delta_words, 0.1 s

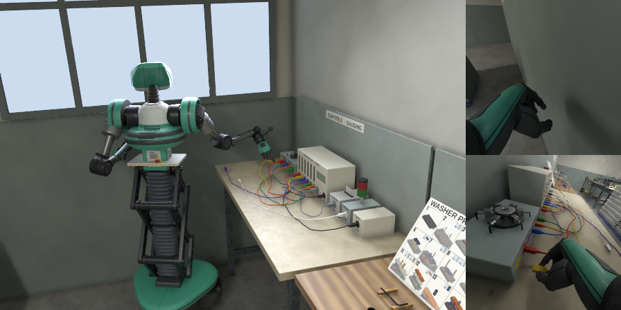R 224 797 2392, 43 90 1, 9 -3 -100, 1, tips 15 35 124, 16 58 125, 7 45 63, -10 43 56, -22 41 51. L -765 750 2414, -6 81 59, 99 -2 13, 13, tips 15 -27 125, 15 -66 125, 6 -43 74, -10 -40 66, -22 -39 60. Base. Camera 850, -1 30 95, 100 5 0

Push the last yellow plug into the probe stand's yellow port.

R up 1 cw 2 close 1t503523491i505476489m500500500r500500500l501499501 L right 0 open 1t500500500i500500500m500500500r500500500l500500500 B500500500
